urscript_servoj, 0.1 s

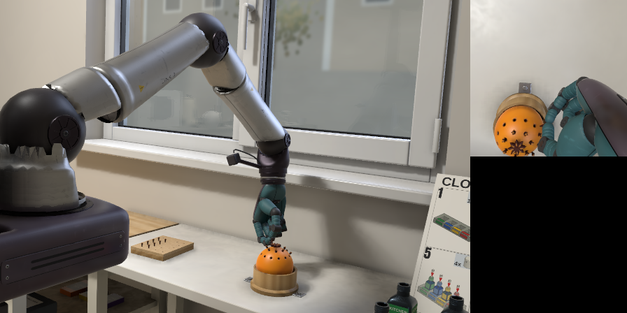R joints 4 63 4 61 -13 64 -52, 603 -72 86, -43 -61 -67, 34 58 -74, 0, tips 18 38 106, 19 53 108, 6 44 65, -10 42 57, -21 41 52. Torso joints 693. Base. Camera -366 -612 410, 82 56 -12, 56 -82 5
servoj([0.0738, 1.1065, 0.0752, 1.0606, -0.2317, 1.1166, -0.9129])
rq_move(255)
set_thumb([0.018, 0.038, 0.106])
set_index([0.019, 0.053, 0.108])
set_middle([0.006, 0.044, 0.065])
set_ring([-0.010, 0.042, 0.057])
set_little([-0.021, 0.041, 0.052])
set_torso([0.693])
set_base([0.000, 0.000, 0.0000])

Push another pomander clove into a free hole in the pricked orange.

servoj([0.0746, 1.1028, 0.0747, 1.0742, -0.2322, 1.1067, -0.9113])
set_thumb([0.018, 0.042, 0.104])
set_index([0.020, 0.049, 0.106])
set_ring([-0.010, 0.041, 0.058])
set_little([-0.021, 0.041, 0.053])
set_base([0.000, 0.000, -0.0001])
